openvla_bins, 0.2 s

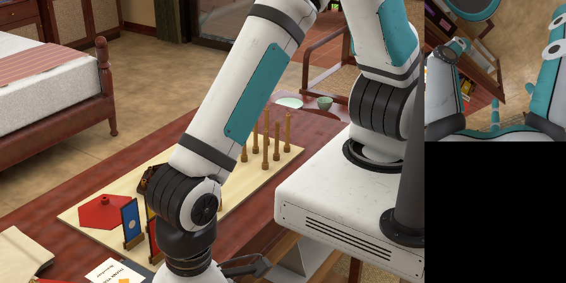R -25 284 737, 4 87 49, -67 38 -63, 138, tips 0 -77 147, 113 -37 129, 45 62 147, -45 62 147, -113 -37 129. Base. Camera 875, -4 -87 -49

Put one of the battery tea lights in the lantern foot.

129 107 160 128 139 134 196 128 130 128 128 128 128 125 123 128 131 123 128 128 128 128 128 128 128
